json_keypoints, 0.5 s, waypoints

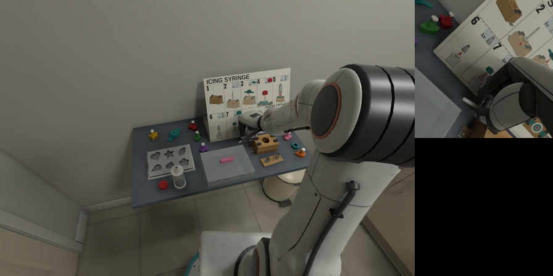R 607 -14 41, 11 -11 -99, 91 40 6, 3, tips 21 53 176, 33 77 178, 9 78 178, -14 59 82, -31 58 75. Base. Head 2 50. Camera 19 159 719, 65 2 -76, 3 -100 0
{"arm": {"points": [593.7, -0.5, 159.1, 596.9, -18.3, 39.9, 617.8, -9.1, 41.3], "thumb": [21.0, 53.3, 176.3], "index": [33.3, 77.2, 178.0], "middle": [8.8, 77.7, 177.6], "ring": [-14.1, 59.3, 82.5], "little": [-30.8, 58.4, 74.8]}, "base": [0.0, 0.0, 0.000], "head": [0.029, 0.864]}

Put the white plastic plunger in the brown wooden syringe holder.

{"arm": {"points": [599.7, -36.7, 219.1, 597.7, -23.8, 99.4, 616.7, -17.9, 101.4], "thumb": [21.8, 58.8, 175.2], "index": [33.0, 75.0, 177.1], "middle": [8.6, 75.7, 176.5], "ring": [-14.2, 59.5, 82.1], "little": [-30.4, 58.4, 74.7]}}
